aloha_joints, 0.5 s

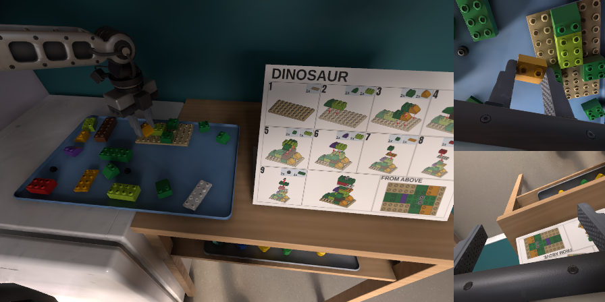R joints 12 125 5 134 -53 79 -142, 267 -302 233, 0 0 -100, 0 100 0, 110. L joints 104 57 -116 88 -82 77 100, 482 348 76, 0 0 -100, 95 -31 0, 30. Torso joints 409. Base. Head 15 46. Camera 118 21 433, 67 18 -72, 26 -97 0
[1.817, 0.992, -2.017, 1.528, -1.425, 1.344, 1.745, 0.28, 0.214, 2.175, 0.083, 2.343, -0.925, 1.382, -2.473, 1.00, 0.409, 0.000, 0.000, 0.000, 0.260, 0.801]

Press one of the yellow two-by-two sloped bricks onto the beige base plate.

[1.777, 0.754, -2.043, 1.400, -1.353, 1.277, 2.312, 0.18, 0.216, 2.175, 0.084, 2.341, -0.922, 1.385, -2.474, 1.00, 0.408, 0.000, 0.000, 0.000, 0.259, 0.801]
